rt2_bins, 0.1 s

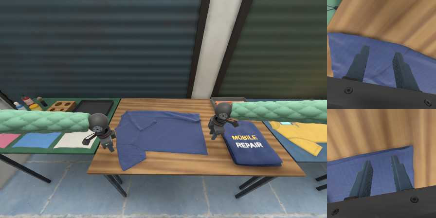R 579 -305 909, 0 0 -100, -100 4 0, 30. L 506 303 903, 0 0 -100, 89 46 0, 39. Base. Head 0 41. Camera 145 0 1516, 75 0 -66, 0 -100 0

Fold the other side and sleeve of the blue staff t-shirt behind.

0 123 132 123 128 128 128 185 122 121 124 128 128 115 169 128 128 128 128 128
